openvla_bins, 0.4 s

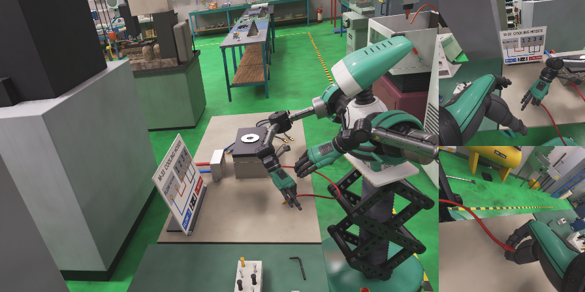R 287 216 1372, 17 87 47, 53 32 -78, 12, tips 14 33 126, 22 60 128, 4 60 128, -18 145 97, -39 123 85. L 322 64 1135, 7 54 84, 99 -16 2, 96, tips 15 12 123, 21 -106 124, 4 -106 125, -13 -107 122, -28 -104 102. Base. Camera 880, -14 -88 -45

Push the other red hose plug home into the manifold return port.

121 111 117 128 128 128 0 128 135 126 128 126 127 128 128 128 128 128 128 128 128 128 128 128 128 128 128 128 255 128 128 128 128 128 128 128 128 128 128 128 128 128 128 128 128 128 128
